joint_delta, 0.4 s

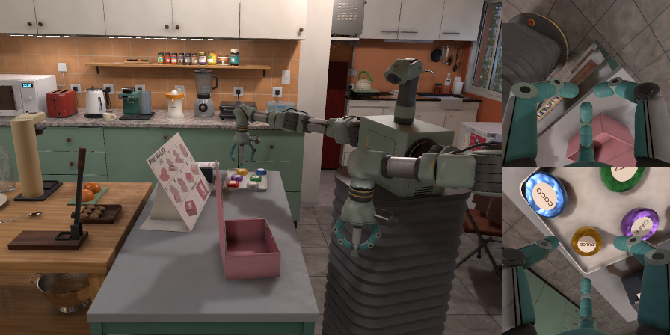R joints 74 72 -61 29 -141 112 88, 358 -772 76, 0 0 -100, 98 19 0, 83, tips 0 -50 147, 43 25 147, -43 24 146. L joints 128 64 -125 133 -108 95 93, 349 302 151, 0 0 -100, 53 85 0, 23, tips 0 20 133, 17 -10 133, -17 -10 133. Torso joints 392. Base. Camera 895 1151 693, -28 -91 -31, -96 28 2

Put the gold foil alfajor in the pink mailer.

R410472539454568410521491t500505500i494496500m506497500 L500501500500500500500501t500501500i501500500m500500500
